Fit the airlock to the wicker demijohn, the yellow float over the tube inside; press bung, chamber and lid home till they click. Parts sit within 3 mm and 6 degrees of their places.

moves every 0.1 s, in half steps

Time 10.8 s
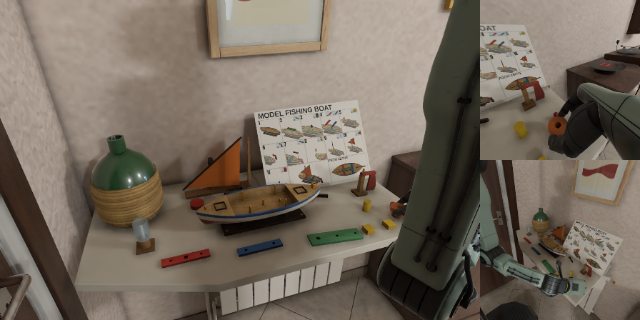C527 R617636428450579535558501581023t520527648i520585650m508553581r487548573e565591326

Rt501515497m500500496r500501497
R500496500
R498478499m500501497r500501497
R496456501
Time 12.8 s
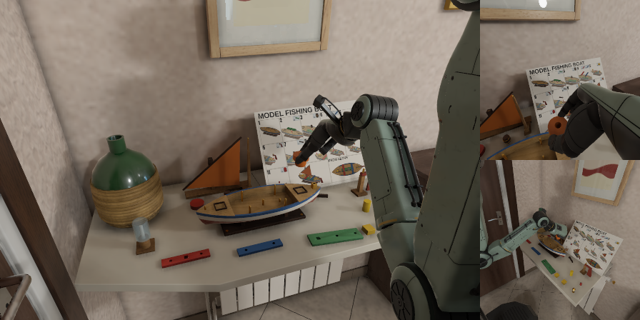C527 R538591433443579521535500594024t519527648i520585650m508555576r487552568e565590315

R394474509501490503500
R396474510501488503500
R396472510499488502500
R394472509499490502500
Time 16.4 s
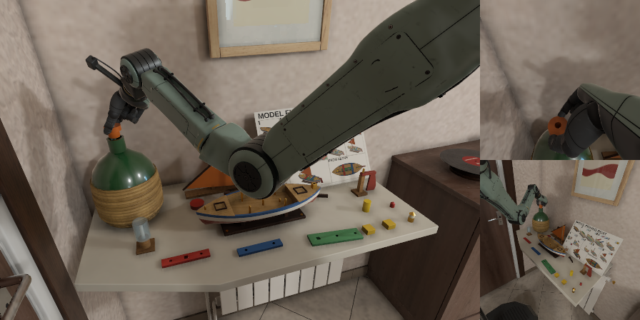C527 R407569441439579500501501600024t519527648i520585650m508555576r487552568e508564366

R500520500
R500520500t501511498i501489498
R500520500t500504499i500496499
R502520501t500499500i500501500
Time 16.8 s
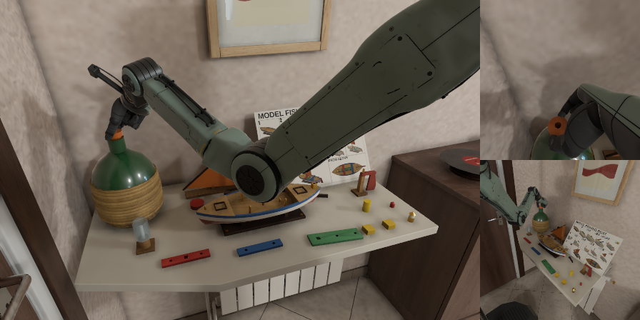C527 R407574441439579500501500600025t519526648i520586650m508555576r487552568e510565365

hold
R500504500i500501500
Rt500499500i500501500
Rt500497500i500503500
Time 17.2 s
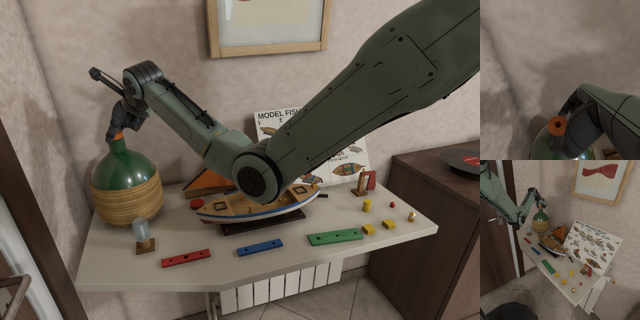C527 R407575441439579500501500600027t520525648i520587650m508555576r487552568e510566365

Rt500497500
Rm500499502r500499502
Ri500501500m500499506r500498506
R502490501m500500507r500497508
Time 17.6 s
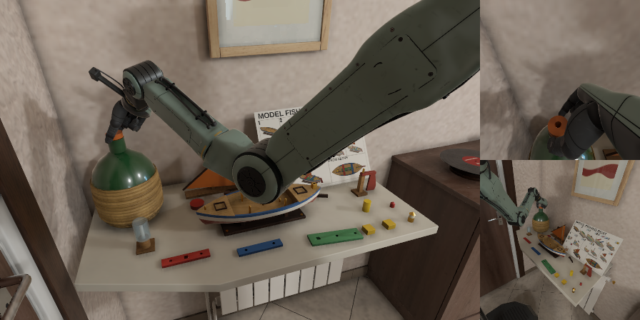C527 R407575441439579500501500600031t519522648i520590650m508553580r487550572e510566365

R502476501t500501500m500499511r500498509
R500474500t500504500i500496500r500499506
R501488498t500505500
Rt500504500i500495500
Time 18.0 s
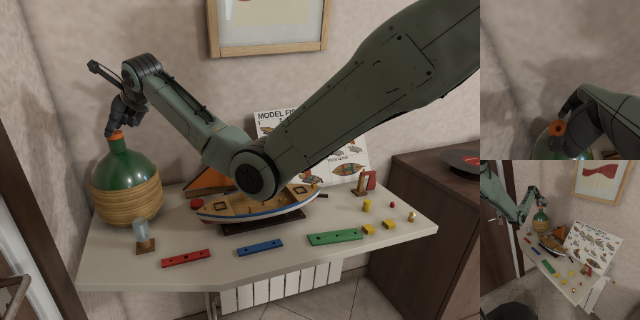C527 R407571441439579500501500600026t520525648i520587650m508552589r487549579e509565365

Rt500504500i500496500
Rt500503500i500496500
Rt500503500i500496500
Rt500503499i500496499
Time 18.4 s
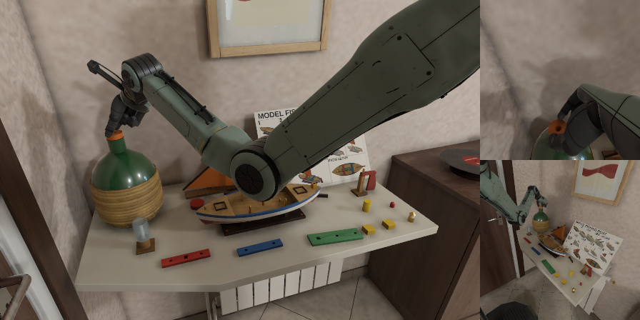C527 R407571441439579500501500600019t520530648i520582650m508552589r487549579e509565365

Rt501515497i502485497m500500497r500500498
Rt500501500i500500501m500500501r500500501
Rt500506499i501493499m500500499r500500499
R500506500t500506499i501493498m500500496r500500496
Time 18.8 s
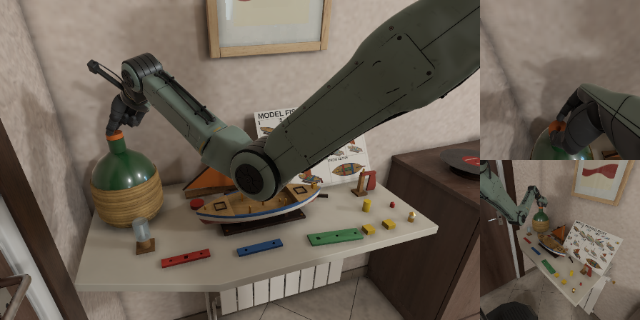C527 R407571441439579500501500600011t520535648i521578650m508552588r487549579e509565365

R500516500t499496501i499504500m500500501r500500501
R500526500t499496501
R500534500t499495501i499505501m500500503r500500503
R500544500t498494501i499506501
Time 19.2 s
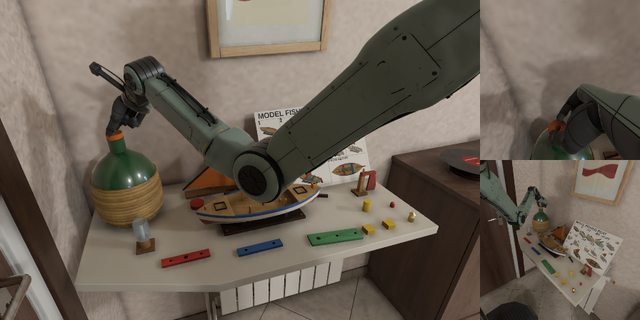C527 R407572441437578501501499600011t522535648i521578649m508552589r487548580e510565365

R498554499
R496556499t495493502i497507502
Rt494492502i497508502
Rt493491502i496508502
Rt492490501i496509501
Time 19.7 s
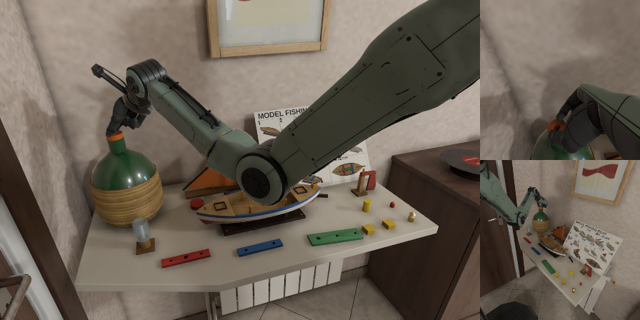C527 R408572441436577502501498600011t523535648i522578650m508552589r487548580e511566364

Rt491489501i495510501
R496542501
R496520501t490488502i495511502
R513502498t490487502i495511502
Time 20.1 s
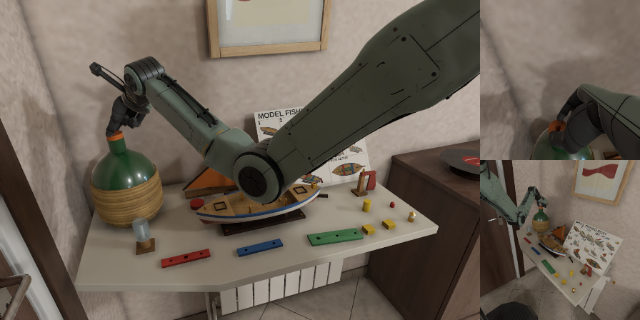C527 R408572441438578501501500600020t519529649i519584651m508552589r487548580e510566365

R544486495t491488501i496511502
R565486481500498500500t498496499i498503499
R575508457499498504500t505508499i501493499
R569534437499496504500t506507499i501493498
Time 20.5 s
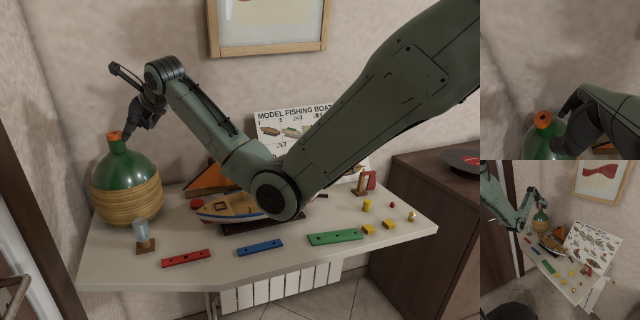C527 R422572434437578500500500600023t516527649i519586651m508552589r487548580e518573361

R556546426501496504500t505504499i501496499
R547554421501496504500t502497500i500503500
R545554420498496506500t501498500i500502500
R548554423498494506500t500496500i499504500
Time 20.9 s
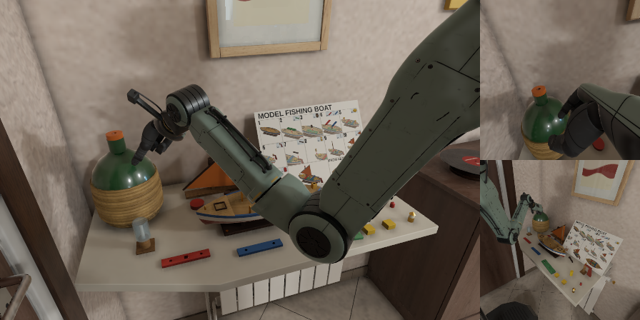C527 R432583417434575498497500600023t520526649i520586650m508552589r487548580e534584347

R547560427498494506500t500499500i500502500
R540572435498496506500t500497500i500503500
R530586447500496506500t500499500i500501500
R515592461500496506500t500497500i500503500
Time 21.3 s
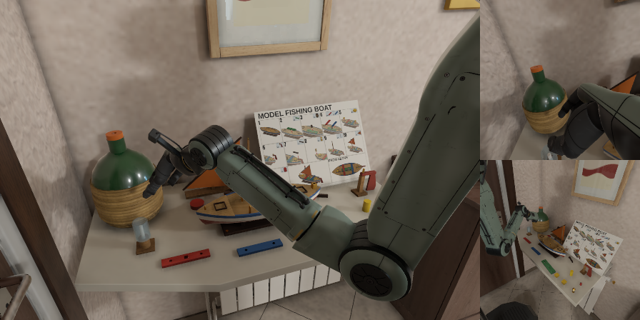C527 R440600404431572496494500600027t519524649i520589650m508552589r487548580e552590334

R499592472499496504500t500494500i500506500
R489578484499496504500t500493500i500506500
R484556492
R489532496
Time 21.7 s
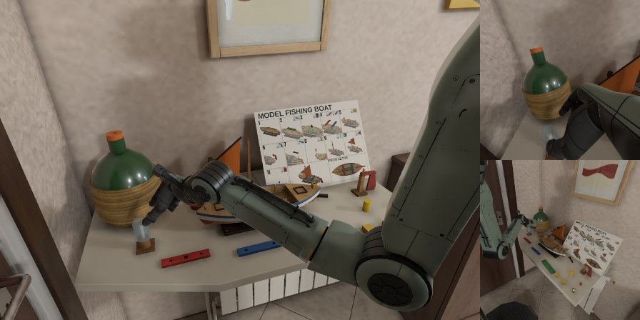C527 R437615401429571494492500600037t519517649i520595650m508552589r487548580e557590331

R496512499
R500502500
hold
hold
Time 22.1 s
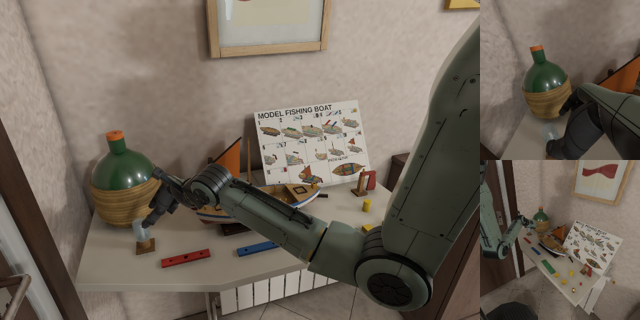C527 R437616401429571494492500600038t519517649i520595650m508552589r487548580e557590331

R496506499
R489518496
R484528497
R482530498
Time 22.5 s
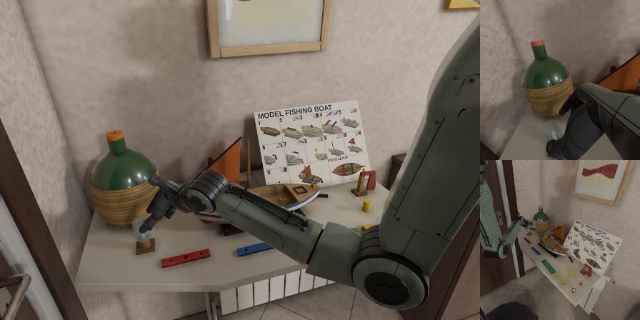C527 R435619400429571494492500600038t519517649i520595650m508552589r487548580e556590331

R482528498
R484528499t500502500
R486528498t501503500i500498500
R488526498t500507500i500494500m500500499r500500498
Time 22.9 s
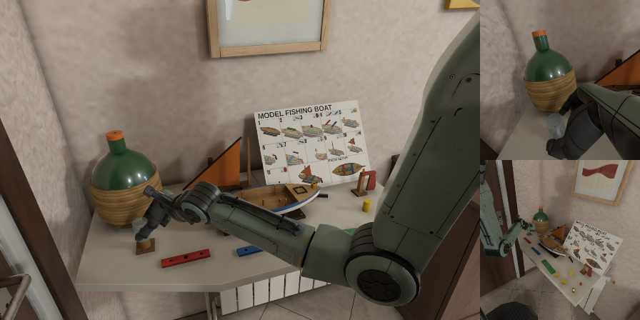C527 R431626400429571494492500600035t520519649i520594650m508552589r487548580e553590332

R492516499t500501500i500499500m499500500r499500500
R496506499i499500500r500500501
Ri500501500m500500501r500500501
Ri500499500
Rt500503500i500496500
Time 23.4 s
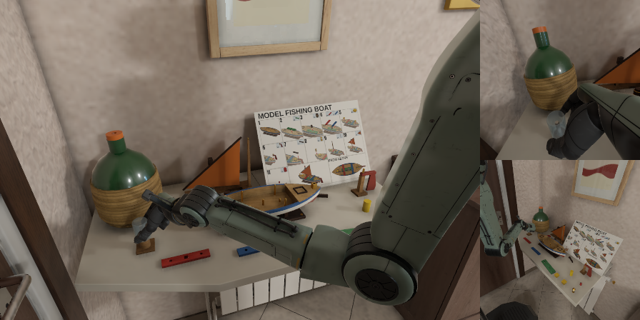C527 R430628399429571494492500600033t519520649i520592650m508552590r487548580e552590333

Rt500507500i500492500
Rt500510500i500490500
Rt500510500i500494500
Rt500503500i501494500
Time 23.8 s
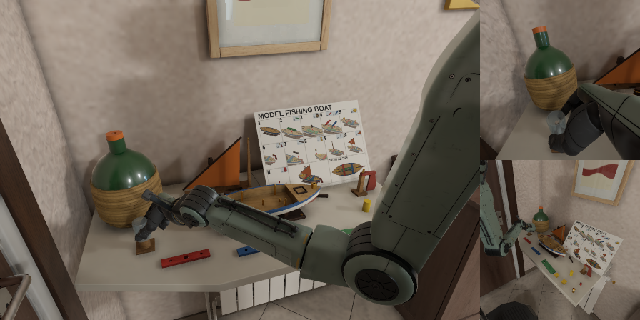C527 R430628399429571494492500600020t520529649i520584651m508552590r487548580e552590333

Ri501495499
Rt500506498i501489497m500500497r500500497
Rt501514497i502485496m500499496r500500496
Rt502515497m500500496
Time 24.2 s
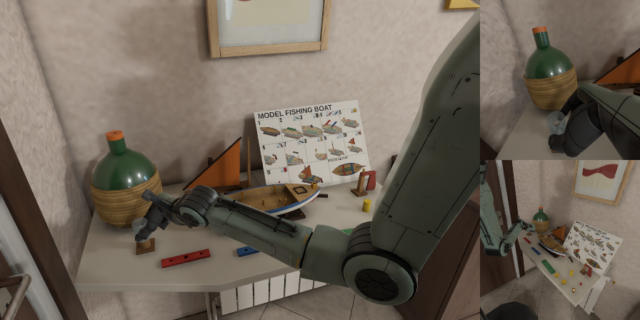C527 R430628399429571494492500600020t519528649i520581650m508552586r487549577e552590333

Rt502516497i502486497m500500496r500500497
Rm500500496r500500497
Rm500500496r500500497
Rm500500496r500501497
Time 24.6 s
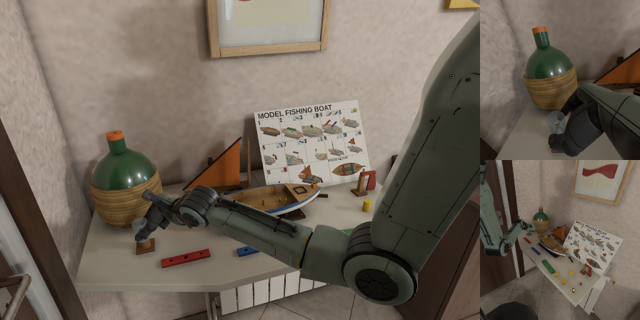C527 R430628399429571494492500600019t520528649i520581650m508552581r487549573e552590333

R499484502m500500496r500501497
R499460502
R501436503m500501497r500501497
R502418507
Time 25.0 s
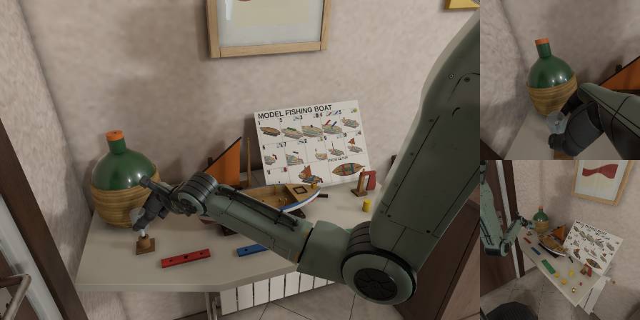C527 R430618400429571494492500600020t520528649i520581650m508553577r486550569e552590333

R503406518500502500500
R504402533m500501499r500501498
R505402544500502500500
R505402550500502500500
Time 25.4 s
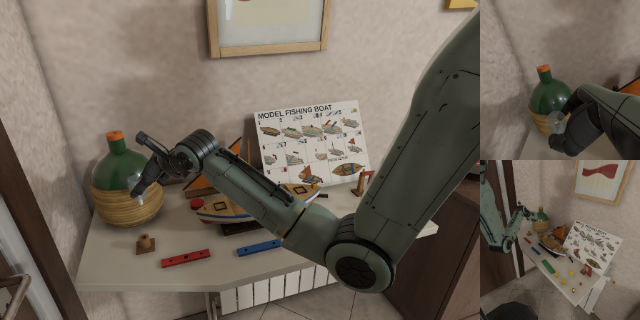C527 R431596408429570496494500600020t520528649i520581650m508554576r486551567e547589337

R505402550500504500500
R507402551
R507406557501504498500
R506410565
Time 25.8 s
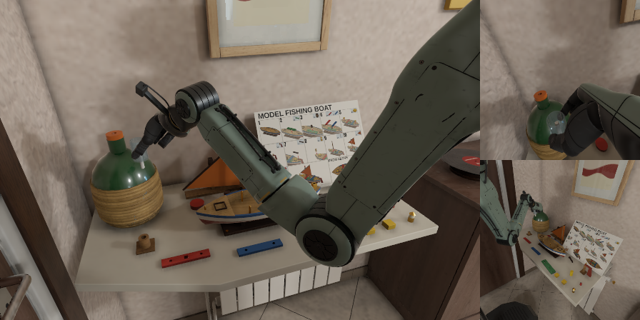C527 R433575420429571498497500600020t520528649i520581650m508554576r486551567e537585346

R508418572500504500500
R510426579500504500500
R493436578500504500500
R465448568500504500500
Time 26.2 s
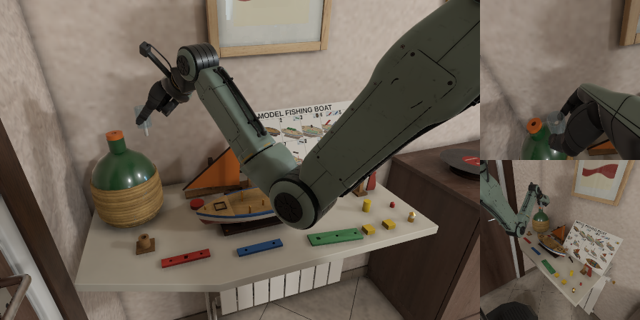C527 R432559437429571499499500600020t520528649i520581650m508554576r486551567e527577360

R449466546
R448488519
R462498500502502501500
hold
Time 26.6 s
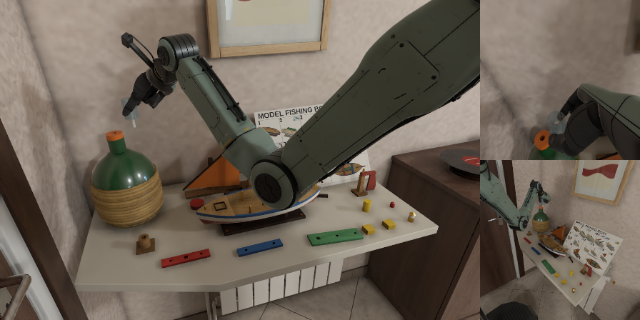C527 R423556441429571500500500600020t520528649i520581650m508554576r486551567e519570366

hold
hold
R496502501
R481502500
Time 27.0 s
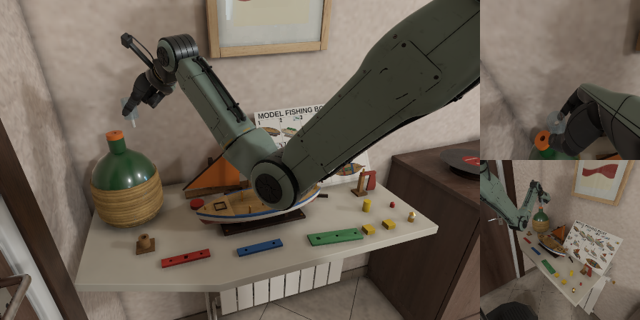C527 R422556441429571500501500600020t520528649i520581650m508554576r486551567e518571366

R466500500
R453500501
R449504502
R453504501
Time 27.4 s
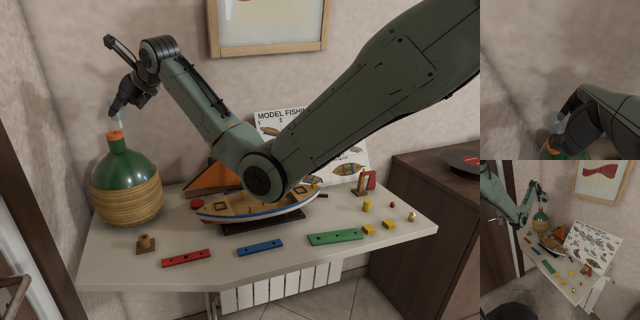C527 R412557441429571500500500600020t520528649i520581650m508554576r486551567e513567367

R462508500
R477510501
R490514499
R496514499
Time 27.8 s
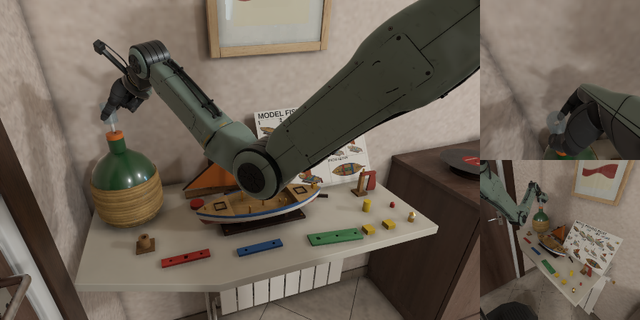C527 R407560441429571500500500600020t520528649i520581650m508554576r486551567e510565367

R500516500
R500518500
R500520500
R500520500
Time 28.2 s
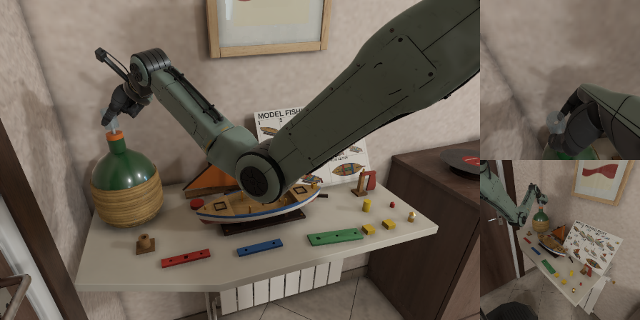C527 R407564441429571500500500600020t520528649i520581650m508554576r486551567e511566366

R502520501
R502520501
R500518500
R500512500
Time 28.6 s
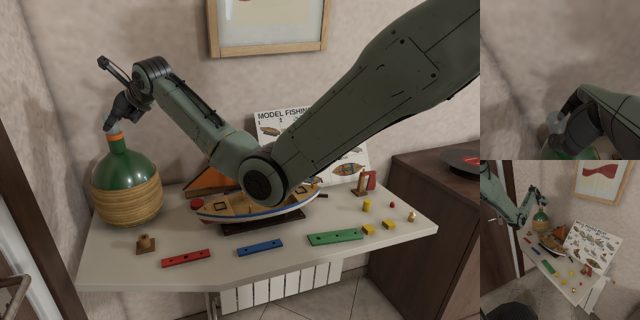C527 R407567441429570500500500600020t520528649i520581650m508554576r486551567e513568365

hold
hold
R497508501t501520495i503483495r500500501
R497512501t502531490i505472490m500500501
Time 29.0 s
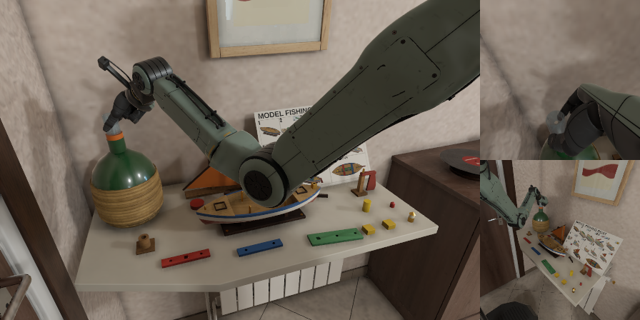C527 R407567441429570501500500600020t521528649i521580650m508554576r486551567e513568365

R497516501t502535488i505468488
R497522501t502535488i505468488
R497528501
R497534501m500500499
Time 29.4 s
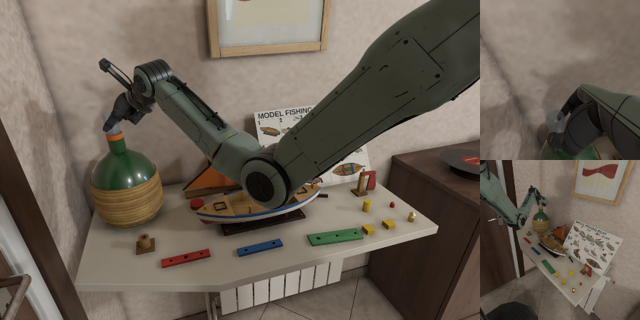C527 R407568441428569501500499600019t523529648i520580650m508554576r486551568e513568364

R497538501
R497544501t500534489i506467488
R495548503
R495550503
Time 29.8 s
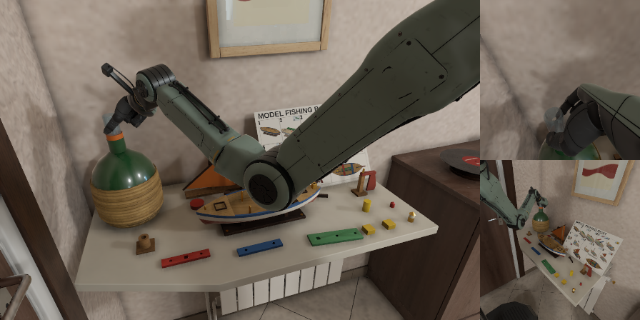C527 R408570441428569501500499600019t526528648i525580650m508554576r486551568e514569364

R493542502
hold
hold
R493528502t497531490i500470488r500501499
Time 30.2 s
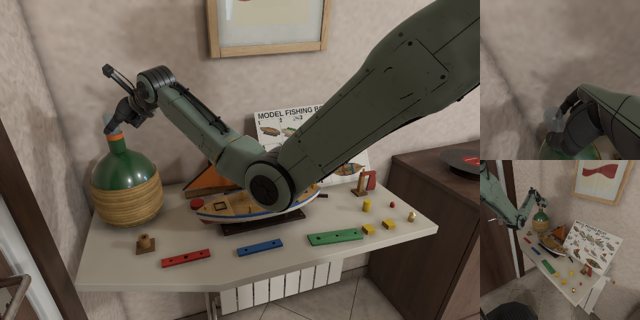C527 R408570441427569502501499600019t526529648i526580650m508554576r486551568e515569363

R495518503t496527492i499474491
R496508501t496523494i499477493
R500502500t498521495i501480494
R500500500t499520496i502481495
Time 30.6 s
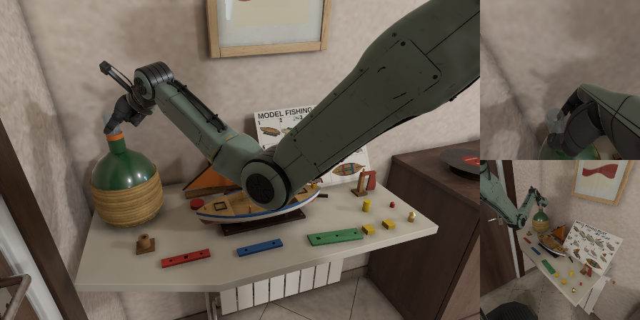C527 R407569441429570501500499600020t522528649i521580650m508554576r486552567e514569364

R502498501t499519496i502482495
R502498501t500518496i502483496
Ri502484496
Rt501517496
hold
Rt501512497i502488497
R502502501t500504499i500496499
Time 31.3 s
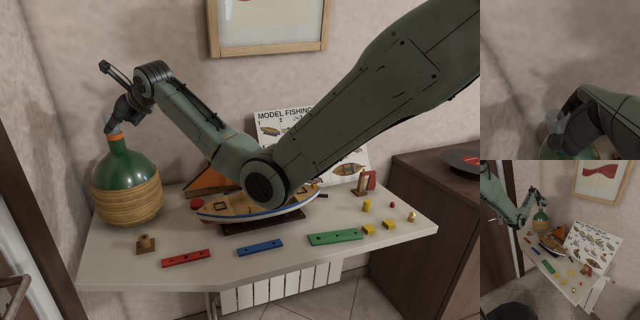C527 R407569441429571501501500600021t522527649i521580650m508554576r486552567e514568364

R502504501t499500500i500501500
Rt499500500
Rt499500500i500501500
R500502500t500499500i500501500
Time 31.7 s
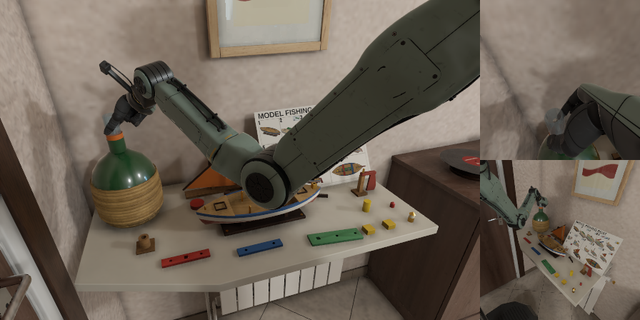C527 R407570441429571501501500600024t521525649i520582650m508554576r486552567e514569364

Rt500498500i499503500
Rt499496500i499505500m500499504r500498504
Rt499498500m500499507r500498506
Rt499502500i500501500m500500507r500499506
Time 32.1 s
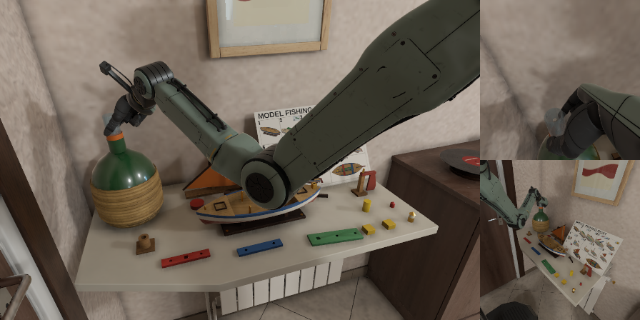C527 R407570441429571501501500600028t521522649i519587650m508553580r486550571e514569364

R515496499t499499500i500503500m500500507r500499507
R536490499t499495500i500506500m500500506r500499506
R563490500500502500500t499493500i500508500m500499504r500498505
R587496497t499501500i500501500m500500503
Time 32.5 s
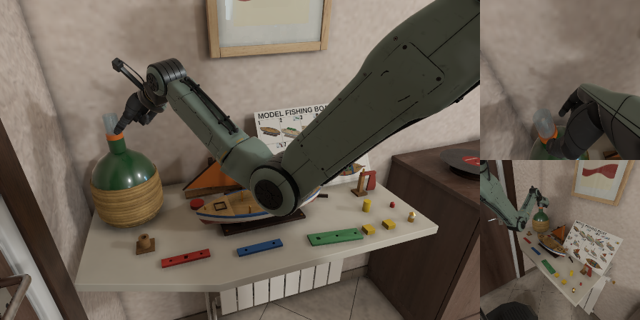C527 R418568441429571501502500600036t520518649i519594650m508552588r487548579e518572363

R601506495500502500500t500501500i500501500
R604518496498506499500i500499500
R603528494498506499500t500498500i500502500
R601532493500506500500t500499500i500499500
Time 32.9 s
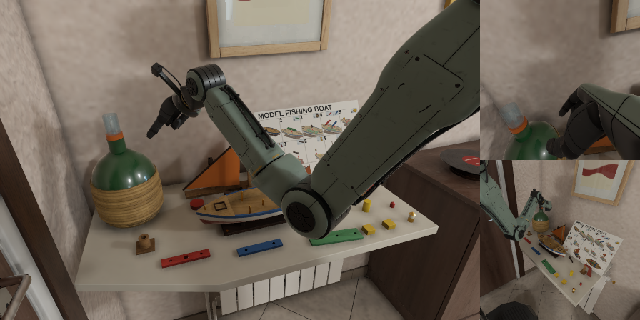C527 R440572440429570504506500600035t520519649i519593650m508553589r487548580e532580357

R603532494501506498500t500499500i500501500
R603530494499506497500i500499500
R603530494498506499500i500501500
R603530494500508500500i500499500
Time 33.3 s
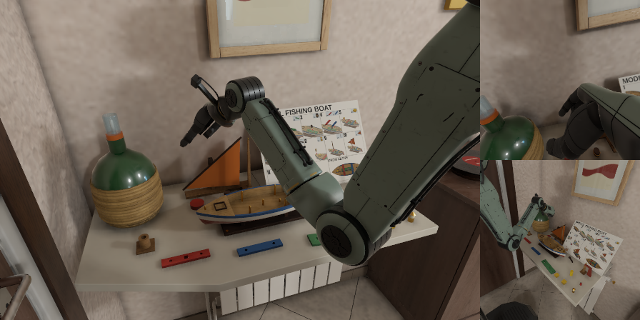C527 R463579439430571507511500599035t519519649i519593650m508553589r487548580e547587348

R603530494501508498500
R603530494499506497500t500501500
R602530496498506499500
R601530495500508500500i500499500
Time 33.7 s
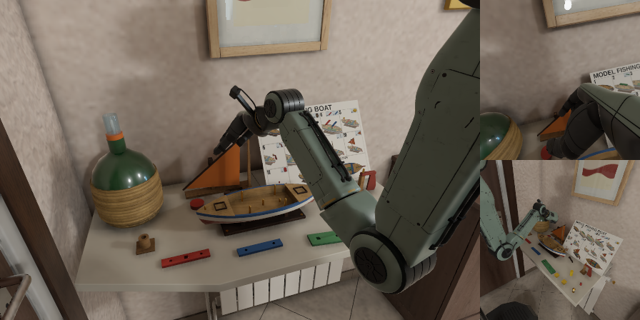C527 R486585438431571511516500599034t520520649i519592650m508553589r487548580e559590337

R601530493501508498500t500501500
R601530493499506497500
R601530493498506499500t500501500i500499500
R601530493500508500500
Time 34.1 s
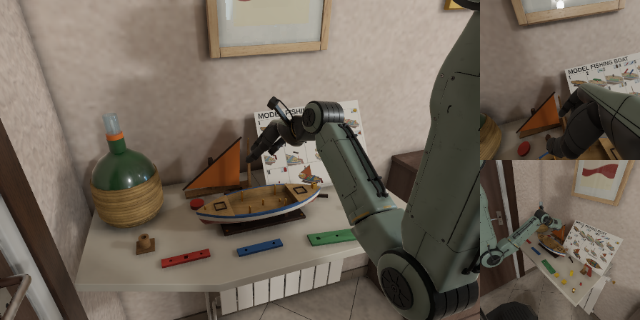C527 R509592437431571514521501598033t520520649i520591650m508553589r487548580e565591325

R603530494501508498500t500502500i500497500
R601530493501508498500t500501500i500499500
R601530495501508498500t500501500
R601530495499508497500i500499500
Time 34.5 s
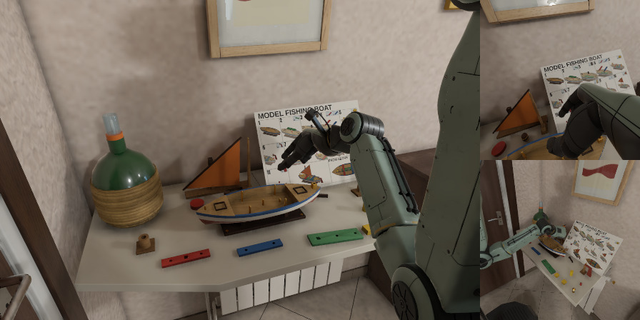C527 R532598436433572518526500597031t520522649i520590650m508553589r487548580e565590315

R601532495499508497500t500501500i500499500
R602532496498506499500
R603530494498506499500t500502500
R602530496501508498500t500501500i500499500
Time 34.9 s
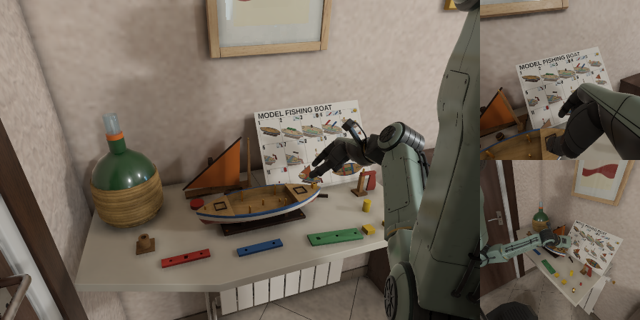C527 R555605435434572521531500595029t520523649i520589650m508553589r487548580e562590314

R601530495501508498500t500502500
R601530495499508497500t500501500
R601530495499508497500t500501500i500499500
R602530496499506497500
